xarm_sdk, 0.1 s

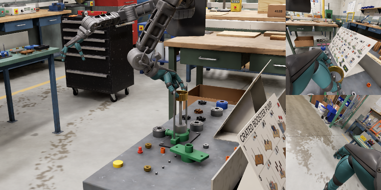R 612 -174 208, 0 0 -100, 100 0 0, 96, tips 15 -12 123, 21 106 124, 4 106 125, -13 107 122. L 86 557 208, -51 32 -80, 54 84 0, 33, tips 15 -14 124, 15 -81 125, 6 -45 63, -10 -43 56. Base. Camera 277 2028 663, -3 -95 -30, -100 4 -2
right.set_servo_cartesian([612.0, -173.7, 207.6, -180.0, 0.0, 90.0])
right.set_gripper_position(850)
right.move_thumb(14.9, -12.0, 123.1)
right.move_index(21.1, 105.6, 124.2)
right.move_middle(3.9, 106.3, 125.3)
right.move_ring(-12.5, 106.7, 121.6)
left.set_servo_cartesian([86.3, 557.4, 208.1, -179.9, -37.1, 147.5])
left.set_gripper_position(295)
left.move_thumb(15.0, -14.4, 124.4)
left.move_index(14.9, -80.8, 125.4)
left.move_middle(6.1, -44.7, 63.0)
left.move_ring(-10.3, -42.6, 56.2)
base.move(0.0, 0.0, 0.0)

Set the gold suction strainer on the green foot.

left.set_servo_cartesian([87.0, 557.2, 161.0, -180.0, -37.1, 147.5])
left.set_gripper_position(159)
left.move_thumb(16.5, -32.0, 121.8)
left.move_index(16.2, -63.1, 122.3)
left.move_middle(6.1, -44.7, 62.9)
left.move_ring(-10.2, -41.9, 56.9)
base.move(-0.1, -0.2, 0.0)
